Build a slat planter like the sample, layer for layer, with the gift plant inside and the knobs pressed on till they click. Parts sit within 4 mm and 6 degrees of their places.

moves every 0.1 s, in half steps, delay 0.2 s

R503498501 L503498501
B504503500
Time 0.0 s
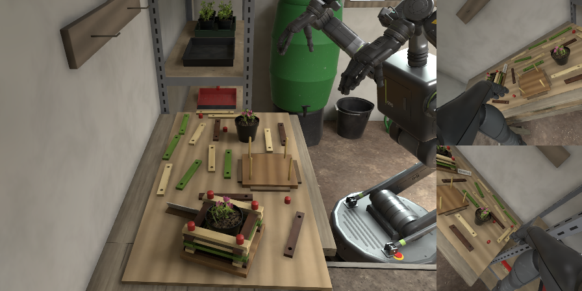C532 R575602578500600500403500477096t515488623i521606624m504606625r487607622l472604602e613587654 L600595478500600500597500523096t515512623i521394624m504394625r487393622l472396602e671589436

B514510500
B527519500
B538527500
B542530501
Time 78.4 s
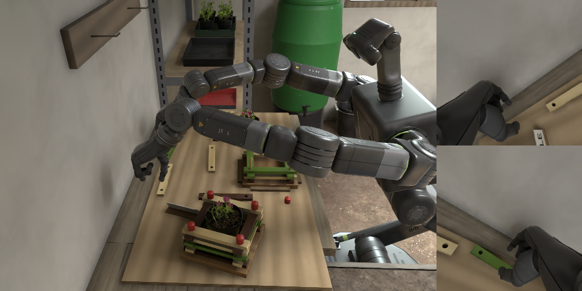C532 R456657518500600500402500518021t515522625i515572625m506543574r490540566l479540559e552610550 L455641437501600500600499495021t515478624i515428625m507457574r490460566l479461559e553604409

hold
hold
hold
hold
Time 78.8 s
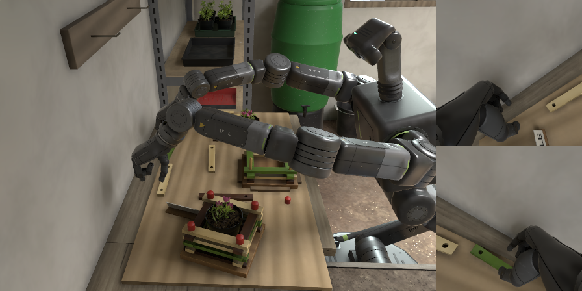C532 R456657518500600500402500518021t515522625i515572625m506543574r490540566l479540559e552610550 L455641437500600500600500495021t515478624i515428625m507457574r490460566l479461559e553604409

R505498502 L504496505
R504498505 L506496504
L506496504
hold
hold
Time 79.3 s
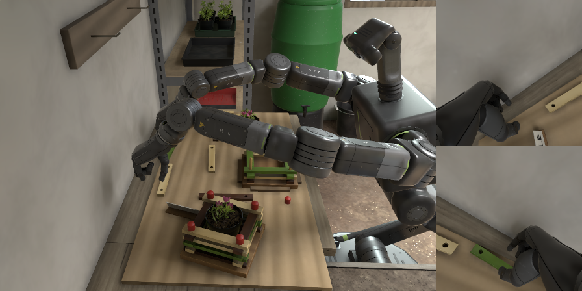C532 R456657518500600500402500518021t515522625i515572625m506543574r490540566l479540559e552610551 L455641438500600500600500494021t515478624i515428625m507457574r490460566l479461559e553604409

R504524499t500502500i500499500
R506548498499500498500t500507499i500494499m500500499r500500499
R504556499t500502500i500498500m500501500r500500501
R503542501t500505499i500496499r500501500
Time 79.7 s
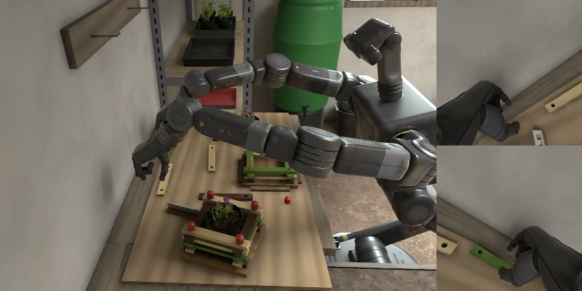C532 R456659518500600500402500518021t515522625i515572625m506543574r490540566l479540559e552611551 L455641438500600500600500495021t515478624i515428625m507457574r490460566l479461559e553603409

R504524501t500498500i500501500m500500501r500500501
hold
hold
Rt500497501i500501501
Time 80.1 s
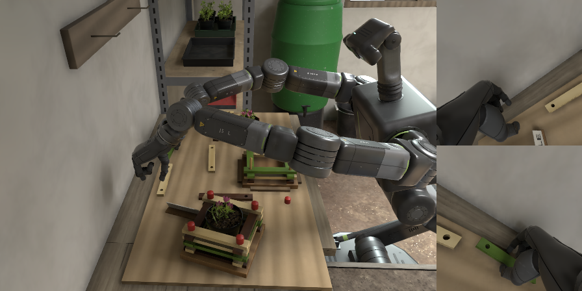C532 R456668518500600500402500518015t515527624i515569625m506544574r490540566l479540559e551615552 L455641438500600500600500495021t515478624i515428625m507457574r490460566l479461559e553603409

Rt500501501i500500501
R504500501t500504500i500497500
R504500501t500505500i500496500
Rt500506500i500495500
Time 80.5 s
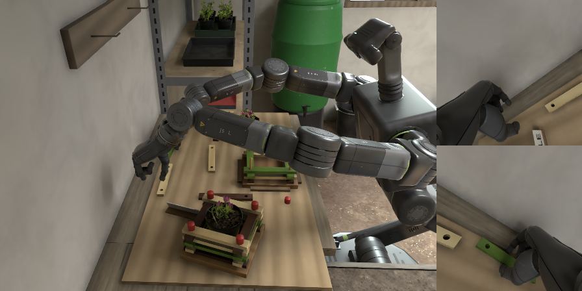C532 R456668518500600500402500518015t515526625i515569625m506543574r490540566l479540559e551615552 L455641438500600500600500495021t515478624i515428625m507457574r490460566l479461559e553604409

Rt500505500i500495500
Rt499505500i500494500
R504504501t500505500i501493500
Rt500503499i500494499r500500499
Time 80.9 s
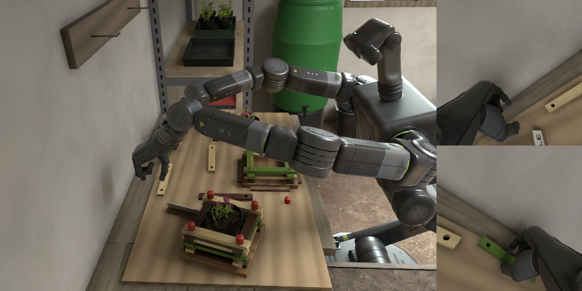C532 R456668518500600500402500518009t515532625i515567626m506543574r490540566l479540559e551615552 L455641438500600500600500495021t515478624i515428625m507457574r490460566l479461559e553604409

Rt501509497i501489496m500500498r500500498l500500499
Rt502515495i503483494m500500497r500500497l500500497
Rt502516494i503481494m500500497r500500497
Rm500500497r500500497l501501498
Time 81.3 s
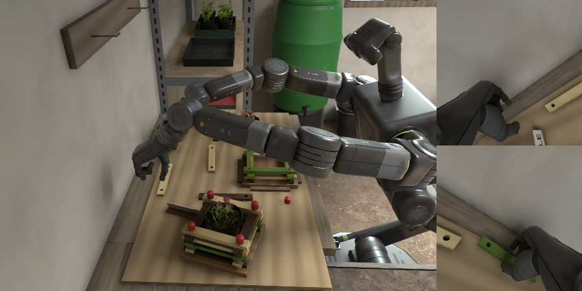C532 R456668518500600500402500518006t515533624i515566626m506543573r490540565l479540558e551615552 L455641438500600500600500495021t515478624i515428625m507457574r490460566l479461559e553604409

Rm500500497r500500497l501501498
Rm500500497r500500497l501501498
R507498502m500500497r500500497l500500498
R513474500499504498500
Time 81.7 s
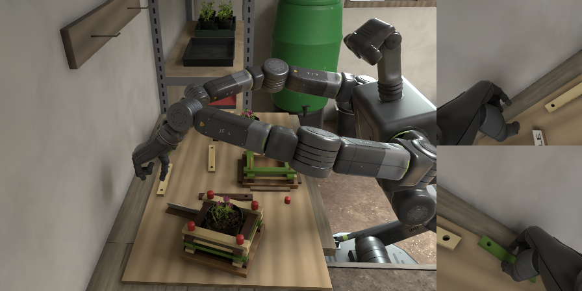C532 R456668518500600500402500518005t516534624i515566626m507543569r490540561l479541555e551615552 L455641438500600500600500495021t515478624i515428625m507457574r490460566l479461559e553604409

R520444497500508500500m500500497r500501497l500500498
R543426489500520500500
R570430482500534500500t501516495m500500497l500501498
R589446477500544500500e524434507
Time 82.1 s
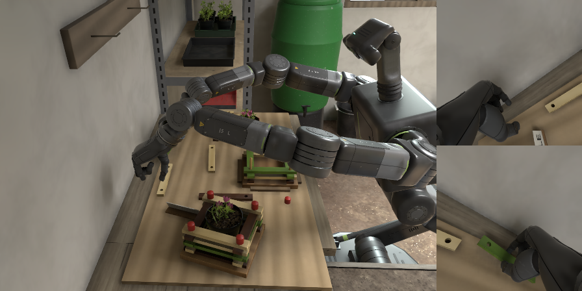C532 R458661517500600500403500522006t516534624i515565626m507544566r490540558l479541553e552612553 L455641438500600500600500495021t515478624i515428625m507457574r490460566l479461559e553603409

R599462475500550500500m500501498r499501499e523438494 Le498506507
R603470474501552497500
R604470472501552497500
R604472472499552498500m500501500r500502499
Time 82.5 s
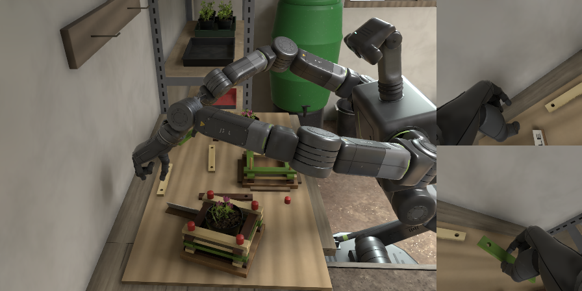C532 R477651512499600500415500553006t515533624i515565626m507544563r490541557l478542551e557597555 L455641438500600500600500495021t515478624i515428625m507457574r490460566l479461559e553603408

R604470472499552498500
R603470472499552498500 L503496501
R603472472499552498500
R604470472501552497500e519468464
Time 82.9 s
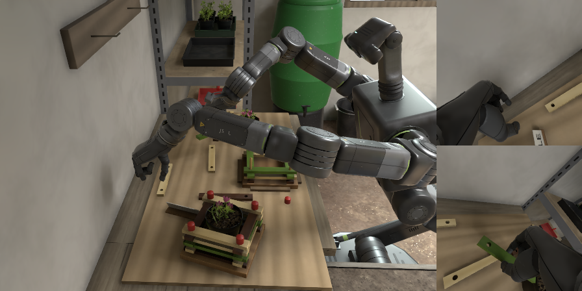C532 R499645506499600499441500581007t515533624i515565626m507545563r490543556l478542551e561588551 L455641438500600500600500495021t515478624i515428625m507457574r490460566l479461559e553604409

R603470472501550497500e529456456
R604470472499552498500e532458459
R603472472499552498500e527470467
R588476478499544496500
